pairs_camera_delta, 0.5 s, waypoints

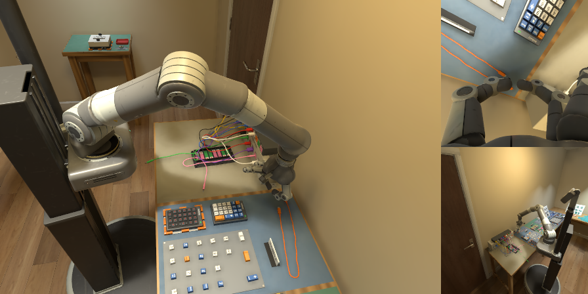R 194 167 993, -11 69 71, -57 -63 52, 8, tips 0 -17 158, 30 124 157, 0 15 160, -30 124 157. Base. Camera 1716, 7 -73 -68

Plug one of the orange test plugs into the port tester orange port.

position x=+35 y=+14 z=-10 rotation rx=+2.6 ry=-26.3 rz=-24.8 grip=+1 thumb thumb_x=+0 thumb_y=+0 thumb_z=+0 index index_x=+0 index_y=+0 index_z=+0 middle middle_x=+0 middle_y=+0 middle_z=+0 ring ring_x=+0 ring_y=+0 ring_z=+0 | base forward=+0 left=+0 turn_left=+0.0
